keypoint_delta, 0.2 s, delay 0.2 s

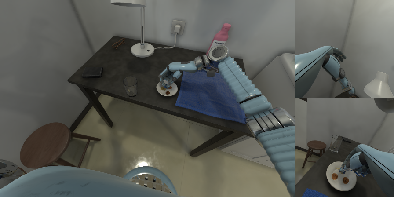R 97 429 392, -18 94 -29, -92 -6 40, 0, tips 18 80 126, 17 100 127, 7 70 80, -10 64 59, -22 62 52. L -224 23 411, 51 48 72, 61 38 -69, 108, tips 16 -23 126, 25 -155 127, 7 -155 127, -11 -156 122, -28 -156 103. Camera 478, 0 82 58, 100 0 0

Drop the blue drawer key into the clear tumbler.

R500473501499500499499500499t499512495i502488496m500499497r500501499l501500499 L500500500
